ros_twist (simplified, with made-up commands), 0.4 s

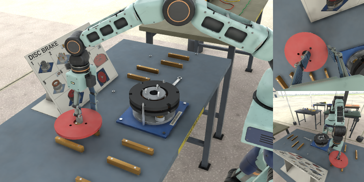R 653 208 90, 0 0 -100, -6 -100 0, 72. Base. Camera 39 918 758, 41 -74 -53, -88 -47 -3

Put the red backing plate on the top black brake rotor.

twist: {linear: {x: -0.123, y: -0.108, z: 0.126}, angular: {x: 0.00, y: 0.00, z: -0.59}}
gripper: {position: 0.063}
cmd_vel: {linear: {x: 0.000, y: 0.000}, angular: {z: 0.000}}
